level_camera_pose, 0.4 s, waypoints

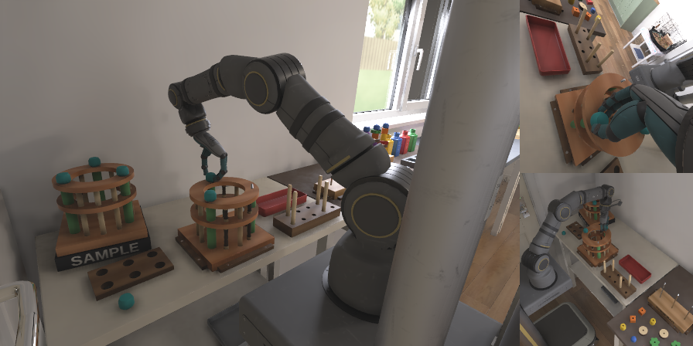R -123 271 725, -19 98 8, 90 21 -37, 20, tips 14 22 104, 20 54 105, 5 55 105. Base. Camera 442, 1 34 94, 100 -3 0
R469568431481598508590521463020t500500500i500500500m500500500 B500500500

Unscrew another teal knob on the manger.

R469568432482598488581521554005t499516495i499493498m500492497
